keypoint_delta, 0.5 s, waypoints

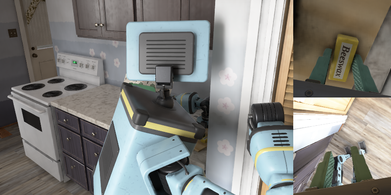R 343 487 667, 16 95 25, 4 24 -97, 29. L 323 737 1297, 1 100 -1, 69 -1 -72, 35. Base. Camera 765, -1 35 94, 100 3 0

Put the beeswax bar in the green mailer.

R500500500500500500500500500 L499462500476500525524500474 B500500500
